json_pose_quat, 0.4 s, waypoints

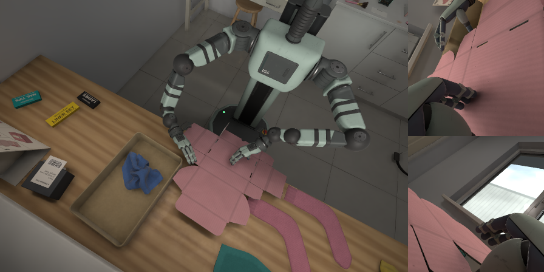R 607 -162 792, 45 65 -61, 36 50 79, 81, tips 13 -10 103, 18 89 104, 3 90 105, -11 90 102. L 483 43 756, 34 0 -94, -63 74 -23, 81, tips 12 10 103, 18 -88 105, 3 -90 105, -11 -90 103. Base. Camera 915 -48 1664, -44 -11 -89, -45 88 11
{"right": {"position": [0.607, -0.162, 0.792], "rotation": [0.128, 0.271, 0.856, 0.421], "gripper": 0.081, "thumb": [0.013, -0.010, 0.103], "index": [0.018, 0.089, 0.104], "middle": [0.003, 0.090, 0.105], "ring": [-0.011, 0.090, 0.102]}, "left": {"position": [0.483, 0.043, 0.756], "rotation": [0.163, -0.356, 0.918, -0.064], "gripper": 0.081, "thumb": [0.012, 0.010, 0.103], "index": [0.018, -0.088, 0.105], "middle": [0.003, -0.090, 0.105], "ring": [-0.011, -0.090, 0.103]}, "base": [0.000, 0.000, 0.000]}

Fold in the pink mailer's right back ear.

{"right": {"position": [0.607, -0.154, 0.792], "rotation": [0.128, 0.272, 0.856, 0.420], "index": [0.018, 0.090, 0.104]}, "left": {"position": [0.485, 0.045, 0.751], "rotation": [0.107, -0.358, 0.927, -0.036], "thumb": [0.014, 0.013, 0.102], "index": [0.018, -0.089, 0.105], "middle": [0.003, -0.091, 0.104]}}
